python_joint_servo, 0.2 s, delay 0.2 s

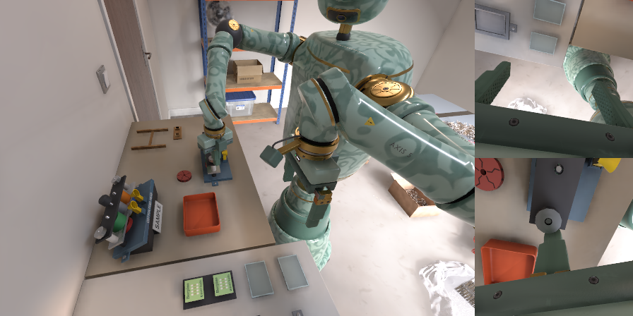R joints 112 -4 -127 85 133 -66 158, 432 34 1002, 0 -1 -100, -90 -43 1, 0. L joints 71 87 -44 130 157 -139 98, 301 380 1176, 0 0 -100, 0 -100 0, 110. Torso joints 403. Base. Camera 491 655 1528, -16 -76 -63, -98 20 2
right.servo_j([1.959, -0.074, -2.213, 1.491, 2.326, -1.152, 2.766])
right.gripper.move(0.000)
left.servo_j([1.243, 1.514, -0.768, 2.271, 2.747, -2.422, 1.716])
left.gripper.move(0.110)
torso.move(0.403)
base.move(0.000, 0.000, 0.000)

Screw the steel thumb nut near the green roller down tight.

right.servo_j([1.926, -0.075, -2.205, 1.403, 2.351, -1.196, 2.710])
left.servo_j([1.245, 1.509, -0.768, 2.271, 2.750, -2.427, 1.724])
